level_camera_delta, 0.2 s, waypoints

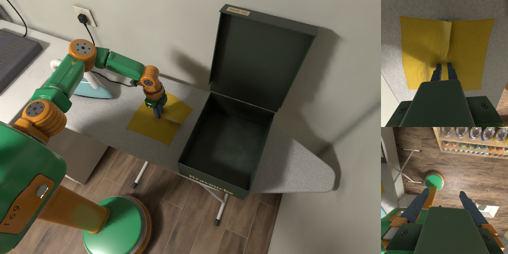R -265 444 -142, 0 100 0, -40 0 -92, 80. L -145 829 510, -1 100 0, -40 0 -92, 15. Camera 1722, -2 88 47, 100 2 0

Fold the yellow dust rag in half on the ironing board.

R502500501500500500500 L500504502501500499496
